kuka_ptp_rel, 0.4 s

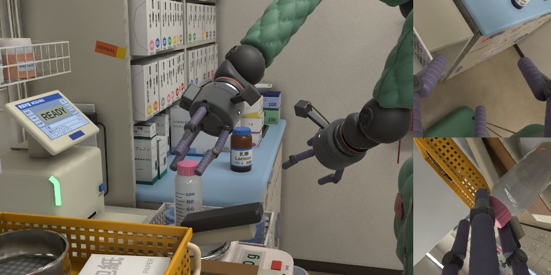R joints -31 46 16 83 -94 -22 146, 562 310 258, 25 81 -53, -15 -51 -85, 40. L joints 13 -19 61 120 103 35 69, 381 58 188, 49 -68 -54, -14 -67 73, 83. Torso joints 253. Camera 368 982 473, 22 -94 -25, -97 -23 -1

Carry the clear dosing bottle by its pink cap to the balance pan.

R: PTP_REL {A1 0.30, A2 -0.11, A3 0.08, A4 0.12, A5 0.02, A6 -0.16, A7 -0.28}
R: GRIP(0.4)
L: PTP_REL {A1 -0.44, A2 0.04, A3 0.32, A4 -0.30, A5 0.55, A6 -0.12, A7 -0.17}
